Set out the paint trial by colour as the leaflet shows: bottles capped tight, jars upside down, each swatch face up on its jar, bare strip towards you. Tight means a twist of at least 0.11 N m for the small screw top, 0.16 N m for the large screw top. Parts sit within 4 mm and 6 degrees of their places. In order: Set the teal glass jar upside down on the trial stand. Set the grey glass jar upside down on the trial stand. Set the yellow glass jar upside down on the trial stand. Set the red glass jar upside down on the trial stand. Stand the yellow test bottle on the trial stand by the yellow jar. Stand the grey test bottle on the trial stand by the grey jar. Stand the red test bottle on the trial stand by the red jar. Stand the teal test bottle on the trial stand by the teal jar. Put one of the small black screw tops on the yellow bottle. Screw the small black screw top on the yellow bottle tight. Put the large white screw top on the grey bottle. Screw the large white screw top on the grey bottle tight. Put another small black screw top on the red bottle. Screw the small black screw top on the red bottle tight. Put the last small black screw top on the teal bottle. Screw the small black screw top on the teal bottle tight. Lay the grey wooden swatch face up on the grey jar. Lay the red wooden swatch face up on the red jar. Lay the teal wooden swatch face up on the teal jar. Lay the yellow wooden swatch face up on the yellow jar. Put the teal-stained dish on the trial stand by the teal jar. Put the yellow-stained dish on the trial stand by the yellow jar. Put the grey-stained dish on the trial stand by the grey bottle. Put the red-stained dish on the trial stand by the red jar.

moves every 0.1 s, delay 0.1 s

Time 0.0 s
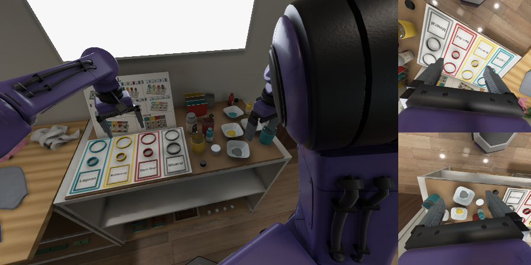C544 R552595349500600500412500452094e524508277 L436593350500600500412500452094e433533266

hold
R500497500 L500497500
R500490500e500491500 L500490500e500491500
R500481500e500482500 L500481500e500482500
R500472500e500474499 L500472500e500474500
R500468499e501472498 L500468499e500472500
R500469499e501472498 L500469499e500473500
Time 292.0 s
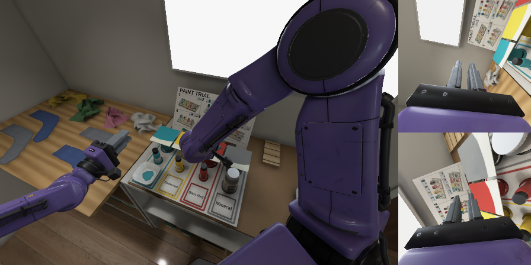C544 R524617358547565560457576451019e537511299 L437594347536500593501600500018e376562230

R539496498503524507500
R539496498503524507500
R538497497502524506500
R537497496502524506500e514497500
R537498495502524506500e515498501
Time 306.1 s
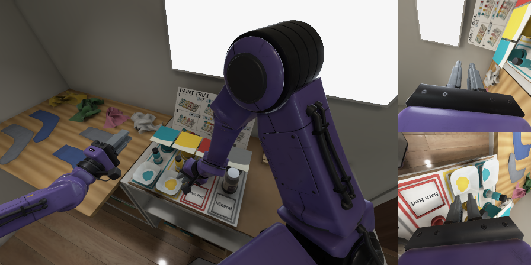C544 R480640335444580521425441529016e529515302 L437594347536500593501600500018e376562230

R486453528
R489462523
R492472517
R496484511
hold
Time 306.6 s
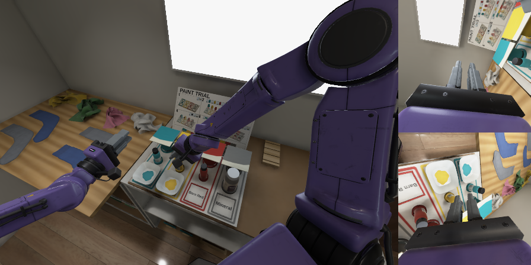C544 R474623344444580521425440529016e555516310 L437594347536500593501600500018e376562230

hold
hold
hold
hold
hold
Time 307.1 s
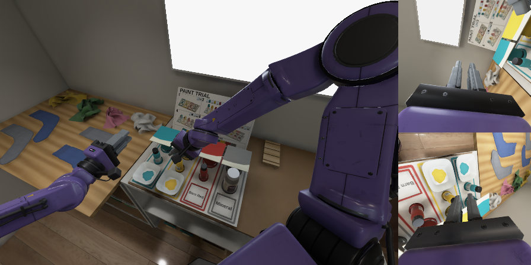C544 R474622346444580521425440529016e557516311 L437594347536500593501600500018e376562230

hold
B500500494
B500500483
B500500468
R502500500 L502500501 B500500455
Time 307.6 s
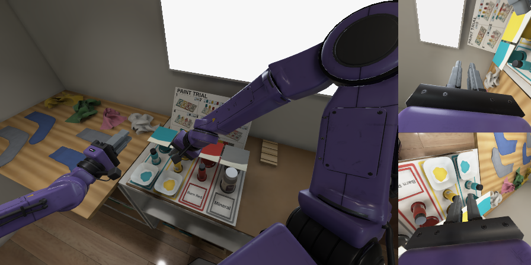C544 R474622346445580521425441529016e557516311 L437594347536500593501600500018e377562230

R503500501500501500500 B500500445
L503500501 B500500436
B500500428
B500500422
B500500419
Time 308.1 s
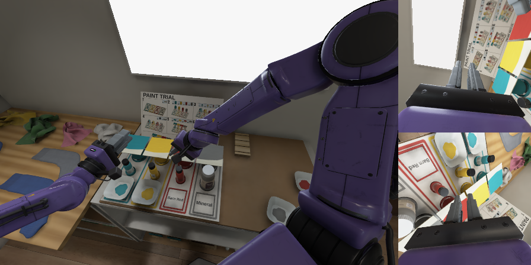C544 R474622346445581522425441530016e556516310 L438594347536500593501600500018e377562230

R501500500 B500500418
B500500419
B500500422
B500500428
B500500436
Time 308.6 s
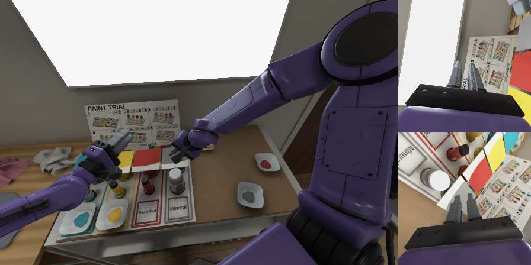C544 R474622345445580522425441530016e556516310 L438594347536500593501600500018e376562230

B500500445
B500500456
B500500468
R498499499 L498500499 B500500481
hold
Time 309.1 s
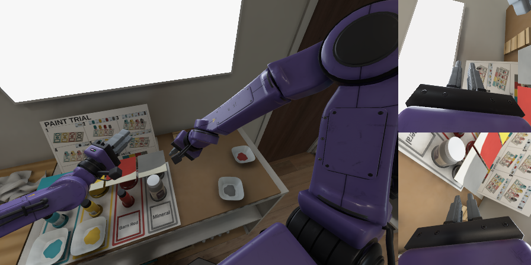C544 R474622345445580522425441530016e556516310 L438594347536500593500600500018e376562230

L497500499
hold
hold
hold
hold
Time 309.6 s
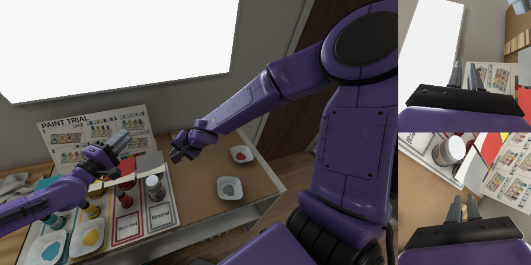C544 R474622345445580522425441530016e556516310 L437594347536500593501600500018e376562230

R506493503 L512508498498504503500
R512486507 L523517496496509507500
R521475512 L537526494493514510500
R529469515 L545531493492517513500
R532466516 L549534492491518514500
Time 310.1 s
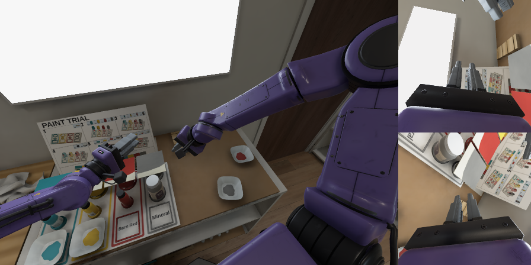C544 R480615349445580522425441530016e574522313 L447601346547509588491599494018e378562234

R530467515 L548535490491518514500
R523473512 L547535490490519514500
R516480509e523509491 L546535490490519514500
R509489505 L546535490490519514500
L546535490491518514500
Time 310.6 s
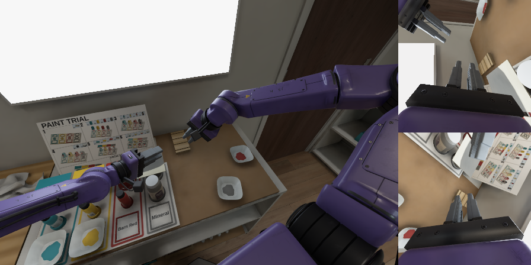C544 R489605354445580522425440530016e590529310 L467616342565532569468594486018e382565244

L546534489491518514500
L546534489491519513500
L546534489491519513500
L545535489491519514500
L545534489491519514500
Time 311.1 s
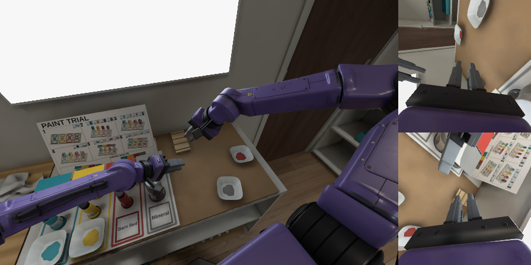C544 R489604354445580522425441530016e591529309 L486630338572553545447584486018e391576256

L544534488491518514500e537510533
L544534488490518514500e541511532
L543533489491518514500e547512532
L543533489491519514500e550512529
L541532489491518514500e555513527
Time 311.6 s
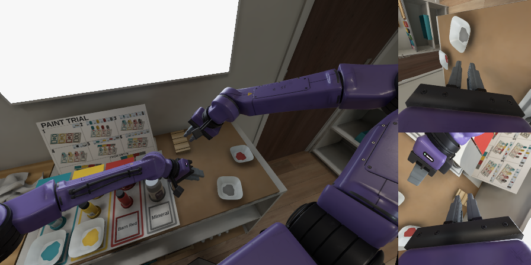C544 R489604354445580522425441530016e591529309 L505644334568571517429570492018e408580270

L536528490492515512500e549511520
L528521492494512509500e542508515
L517513495497507506500
L507506498499504503500
hold
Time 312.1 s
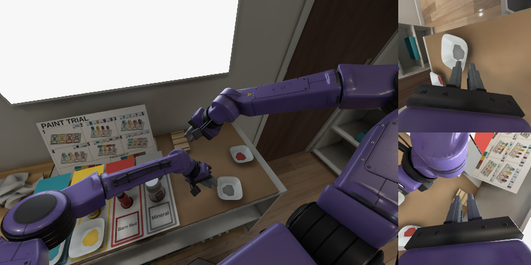C544 R489605354445580522425441530016e590529309 L516653331560580501420560499018e424584276

hold
hold
hold
L504506500
L508512499
L513518499
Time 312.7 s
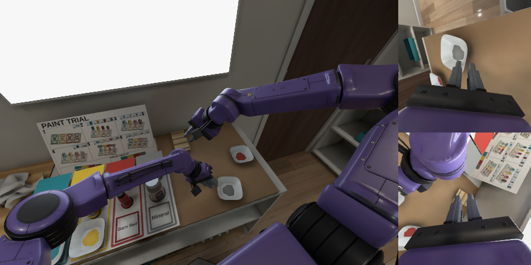C544 R489605354445580522425441530016e590529309 L516654331560580500420560500018e425585277

L515520499
L514519500
L512516499
L508510500
hold
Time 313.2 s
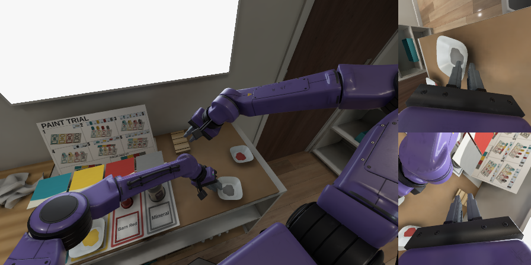C544 R489605354445580522425441530016e590529309 L522662331560580500420560500018e431589277

hold
hold
L500500499500500500482
hold
hold
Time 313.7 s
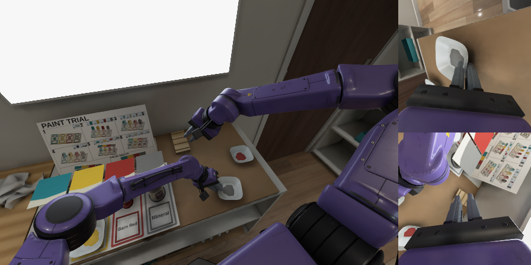C544 R489605354445580522425441530016e590529309 L522662331560580500420560500002e431589277

hold
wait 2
R508499504500507501500 L500489500
R515499508500513502503e515508493 L498477498500499500500e491488501
R522498511500519503500e531532499 L487469490500498500500
R525498512500522504500e542555505 L475468481500496500500
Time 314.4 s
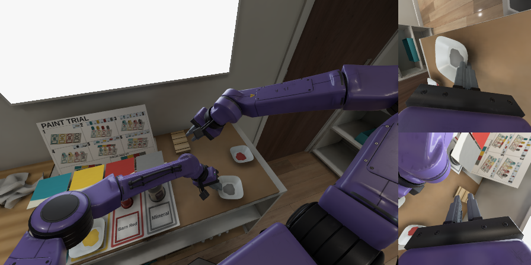C544 R493604356446580528430440538019e595532308 L522657330560580501420560499002e429586277

R526497514501524504500e541563506 L463473471500495500500
R526498515501525504500e533561504 L455477465499494500500
R525500514501525504500e524553501 L451480461499494500500
R524503513501525504500e517545500 L449481459499494500500
R522506511501524504500e511538500 L449482459499494500500
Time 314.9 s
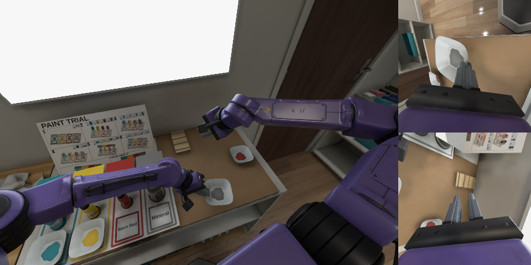C544 R504604362454576545451435558019e608556309 L504647316559580507420560492002e407572269

R522509511501524503500e507530501 L449483460499493500500
R520512510501524503500e505522501 L447486463499493500500
R520515509500524503500e501516502 L444490466499493500500
R518516508501524504500e498509503 L440498474499492500500
R517518507500524504500e497501504 L438505481499492500500
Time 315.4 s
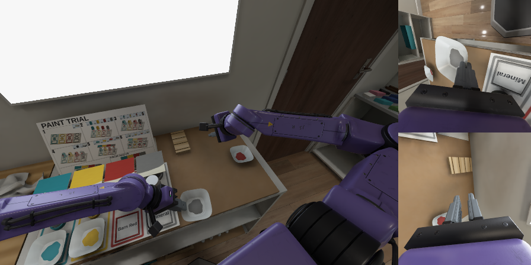C544 R512609366468574559477433571019e610566310 L482641301558580512421560484002e387563250

R516519507501524504500e493495507 L437514491500492500500
R516521507500524503500e490489510 L437521499500493500500
R515522506501524503500 L442526504500494500500
R514524506500524504500 L449528506499494501500
R514525505501524504500 L465527504
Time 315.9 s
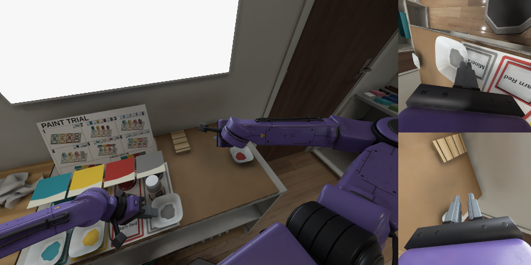C544 R519618369486572568506432573019e607562314 L457649300557580518424560476002e376569232

R514525505501524504500 L481524502
R514525504501524504500 L493517501500499500500
R514525504500524504500 L498509500
R514525504500524504500
R514525504500524504500
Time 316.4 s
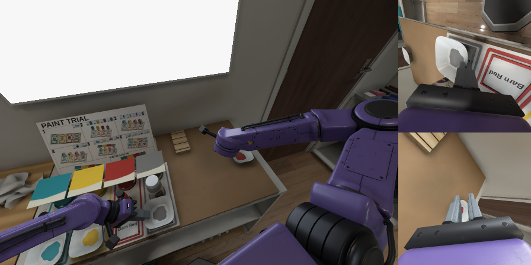C544 R524628371506571570534433566019e597556321 L452656300557580519424560474002e376572231

R513525503500523504500
R513525503500523504500
R514525503501523504500
R514525503501524504500
R513525502501524504500
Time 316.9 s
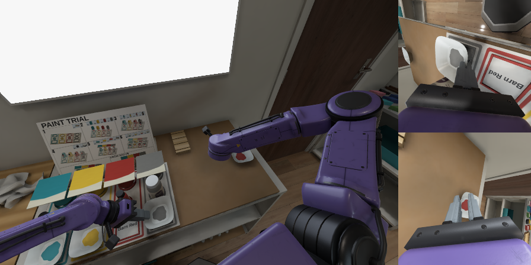C544 R530639372525572565558435549019e587556328 L452656300557580519424560474002e376572231

R513525502500524504500
R513525502500524504500
R513525502500523504500
R511523501500521503500
R510519501500518503500
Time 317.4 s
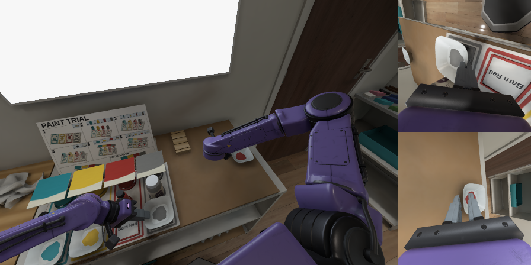C544 R535649373542574553575439526019e580561332 L452656300557580519424560474002e376572231

R506512500500512502500
hold
hold
hold
L500505500
L500510500501500501500
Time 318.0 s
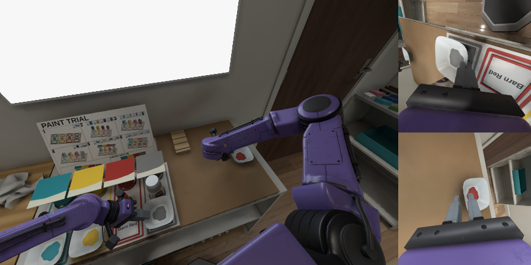C544 R537652373546574549578440518019e578562334 L452656300557580519424560474002e376572231

L500513500
L500512500
L500508500
hold
L499501500
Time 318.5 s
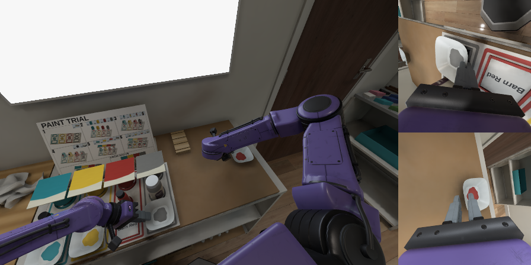C544 R537652373546574549578440518019e578562334 L452660300556580520424559475002e376574233

hold
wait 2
R500500500
R501501500 L500500500500500500514
R504506501500499500500
R508512501
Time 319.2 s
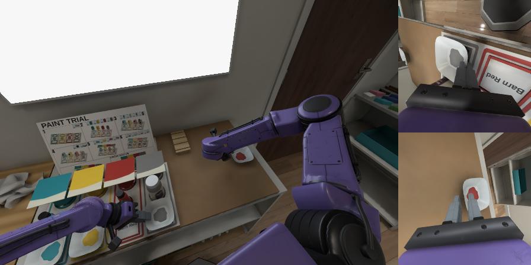C544 R537653374546574549578440518019e579563334 L452660300556580520424560474016e376574232

R512518502 L500500500
R515520503
R515520503
R513517502 L499499500
R508511501 L495493498
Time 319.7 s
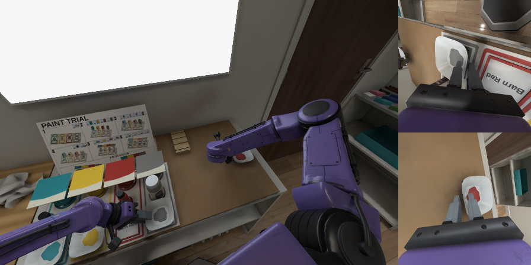C544 R542661375545574549578440519019e581566333 L452660300556580520424560474016e376574232

R504505500500500500481 L490485497
L487477496e494494481
L487473495
L491474496
L494477498
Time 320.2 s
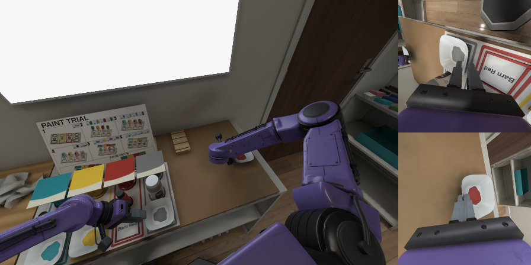C544 R544662375545574549578440519002e581567333 L448651299556580520424560474016e374571226

L498485499
hold
hold
hold
hold
R500487500 L489500494
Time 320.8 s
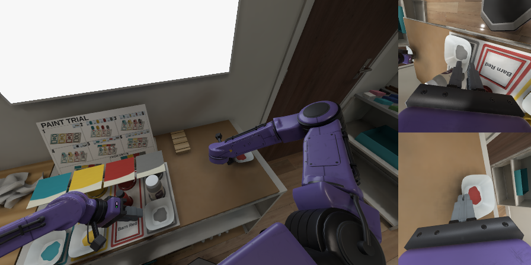C544 R544662375545574549578440519002e581567333 L447648299556580520424560474016e374569224

R499472500500499500500 L476500487
R493455496500495500500 L458500477
R487444490500490500500 L447500470
R480438485500485500500 L440500467e497510439
R476436482500482499500 L441500468e501512443
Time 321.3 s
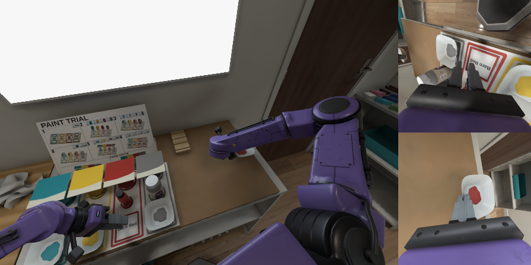C544 R540644373540575553576441526002e588559328 L431648290556580520424560475016e372571207

R470441477500479499500e516481484 L451500474
R463448472500478499500 L463501481
R455460465500477500500 L479501489
R449472460500477500500 L490500495
R445485456500478500500
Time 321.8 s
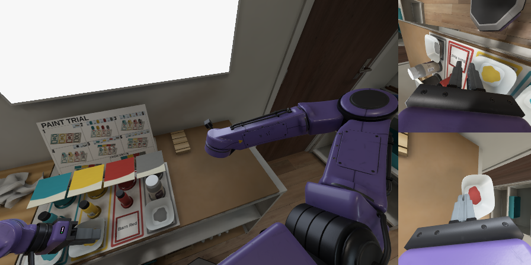C544 R524624360522574563564440548002e590551325 L417648282556580520424560475016e373574194

R443494454500479500500
R442499452500479500500
R441501451499479500500
R441501451499479500500
R441501451499479500500
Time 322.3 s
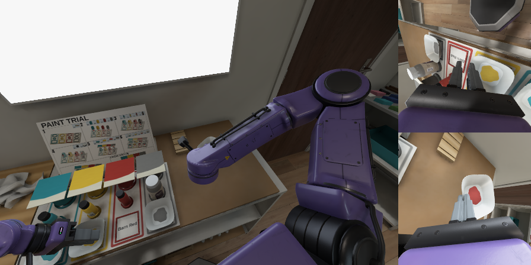C544 R501622341503574567547440564002e570544330 L417648282556580520424559474016e373574193

R441501451499479501500
R441501450499479501500
R441501450499479501500
R441502449499479501500
R440501449499479501500
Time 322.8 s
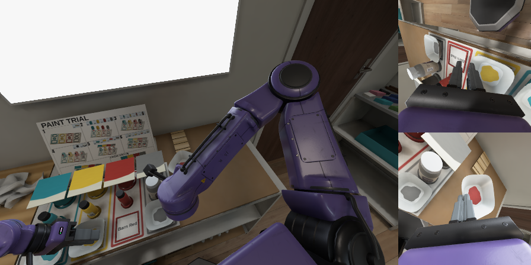C544 R477622320483574565526440575002e544541331 L417648282556580520424559474016e373574193

R440502449499479501500e441509490
R441504449499479500500
R442509449499478500500
R445518451500477501500
R448530454499477501500 L500500500
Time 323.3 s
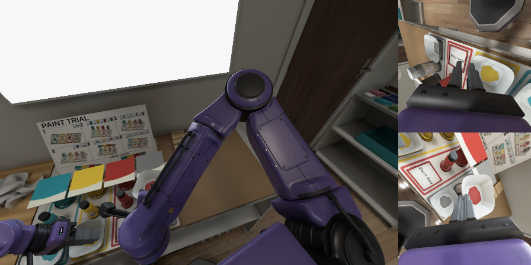C544 R454625300465574557502440580002e521545326 L417648282556580520424559474016e373574193

R455543460499477501500
R462554466499478501500
R470559473499480501500
R477558477499482501500
R485549484499487500500
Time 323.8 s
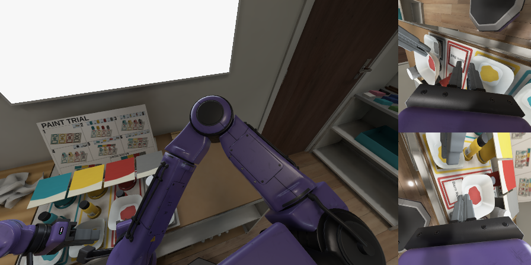C544 R439645286450574544479440577002e506559321 L417648282556580520424559474016e373574193

R492538490
R497523495
R499511498
hold
hold
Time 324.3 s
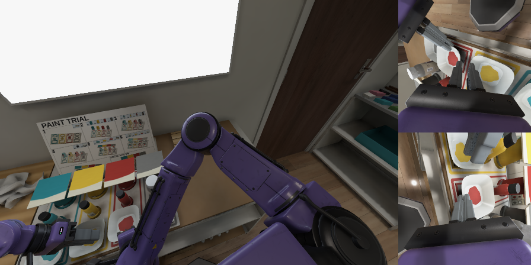C544 R437655284447574540474440576002e503566319 L416648282556580520424560474016e373574193

hold
R499505500500499500500
R499511499
R499514499
R500513499
R500509500
